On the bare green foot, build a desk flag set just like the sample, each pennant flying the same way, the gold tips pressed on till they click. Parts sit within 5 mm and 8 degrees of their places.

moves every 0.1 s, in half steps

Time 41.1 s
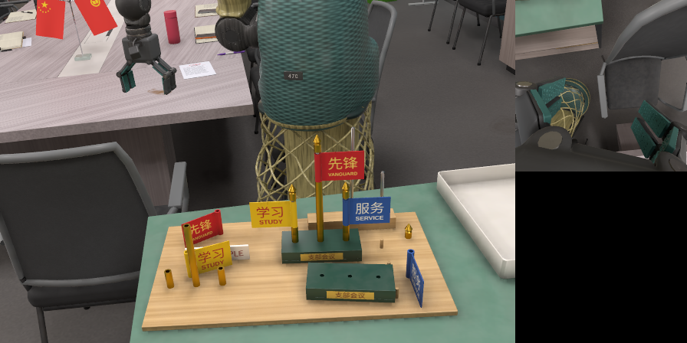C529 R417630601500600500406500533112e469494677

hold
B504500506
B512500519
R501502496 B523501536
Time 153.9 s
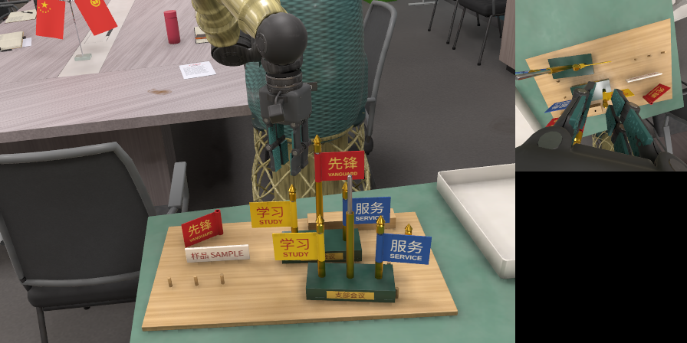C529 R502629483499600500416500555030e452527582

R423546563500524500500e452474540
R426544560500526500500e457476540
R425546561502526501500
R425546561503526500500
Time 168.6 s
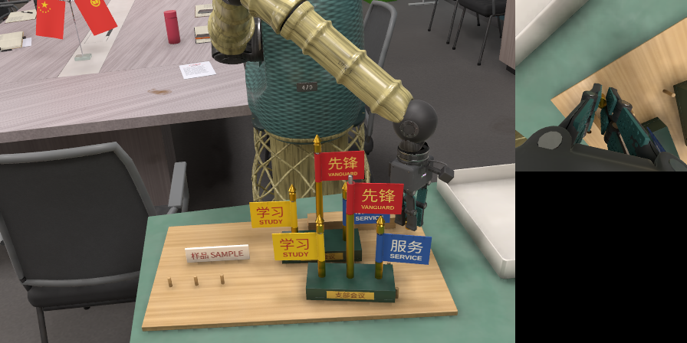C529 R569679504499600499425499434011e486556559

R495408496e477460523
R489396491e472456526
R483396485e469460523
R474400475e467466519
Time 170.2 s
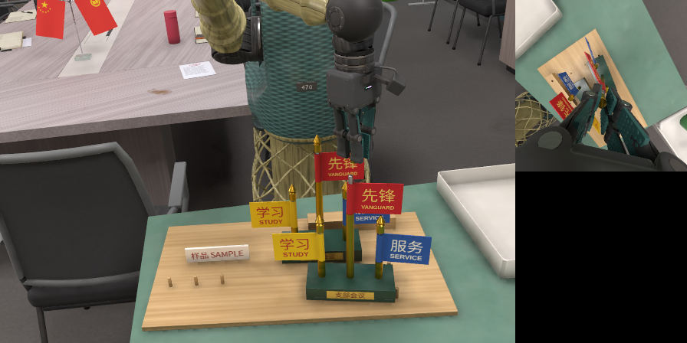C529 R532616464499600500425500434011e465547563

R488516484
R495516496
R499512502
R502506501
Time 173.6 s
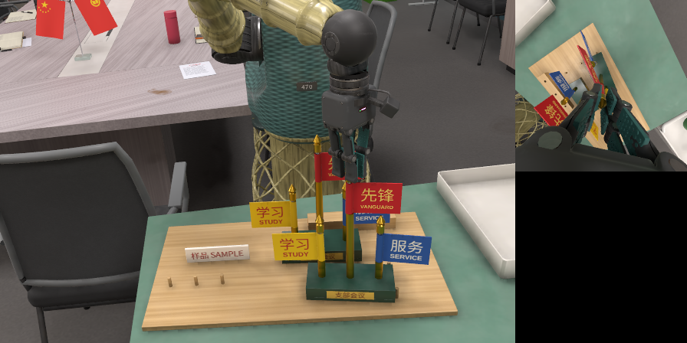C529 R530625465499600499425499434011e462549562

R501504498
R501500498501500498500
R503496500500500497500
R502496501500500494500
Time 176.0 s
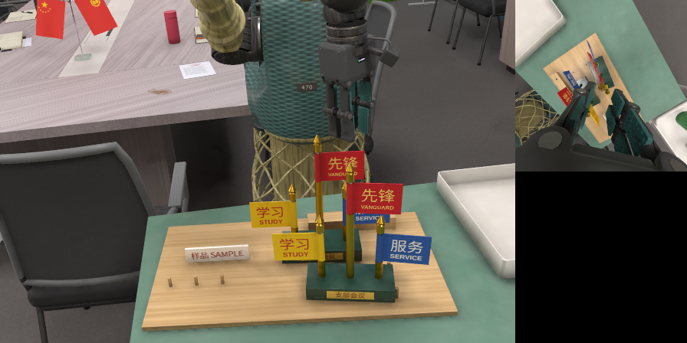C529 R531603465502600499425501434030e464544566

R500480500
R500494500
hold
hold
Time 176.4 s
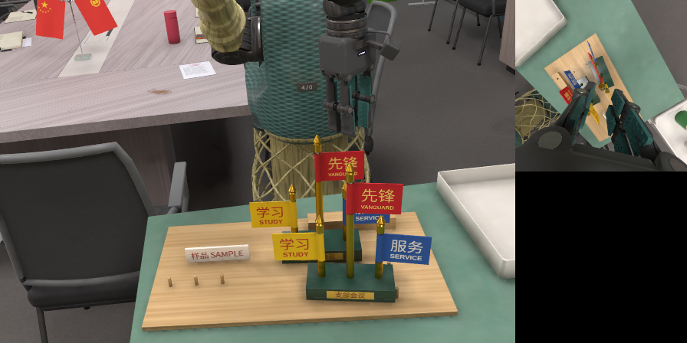C529 R531601465502600499425501434030e464543566

hold
hold
hold
hold
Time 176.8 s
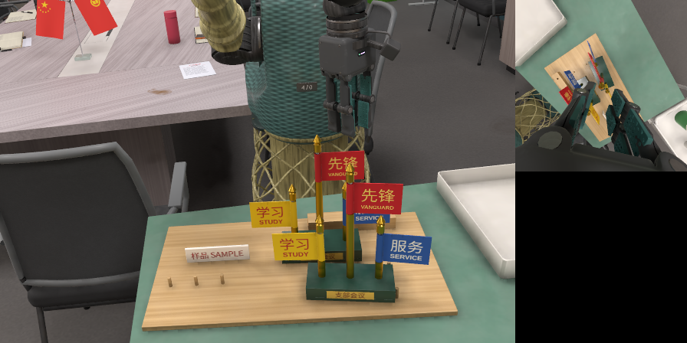C529 R531601465502600499425501434030e464543566

done
